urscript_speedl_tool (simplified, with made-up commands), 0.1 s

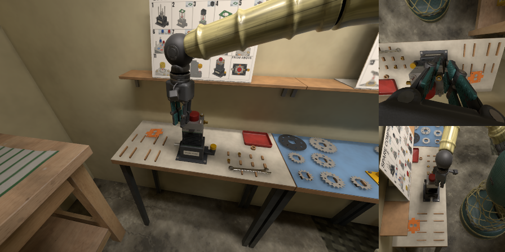R -31 288 457, -1 100 0, -87 -1 49, 19. Camera 509, 0 57 82, 100 0 0

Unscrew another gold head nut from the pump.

speedl(in_tool([-0.007, 0.041, -0.001, -0.01, 0.00, 1.94]), a=5)
rq_move(193)
